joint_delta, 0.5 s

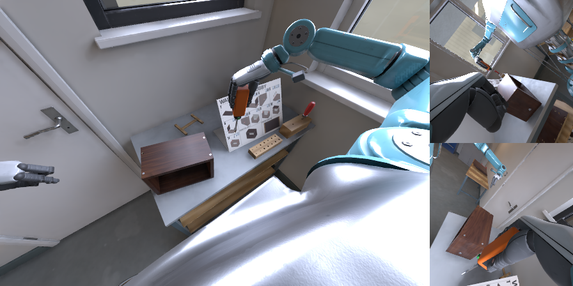R joints 81 89 -73 114 118 -57 -40, 393 -333 1161, 8 11 -99, 53 84 13, 38, tips 12 12 128, 23 65 129, 3 64 135. L joints 76 52 -76 71 137 -80 -101, 481 245 1088, 9 -36 -93, 32 89 -32, 0, tips 21 -44 81, 17 -48 124, 6 -43 74. Torso joints 418. Base. Head -34 52. Camera 98 -42 1467, 51 -34 -79, -55 -83 0

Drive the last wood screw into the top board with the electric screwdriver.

R609314467509377495736485t500516500i499491499m501487496 L500501500501500500500500t501499500i500500500m500500500 B500500500
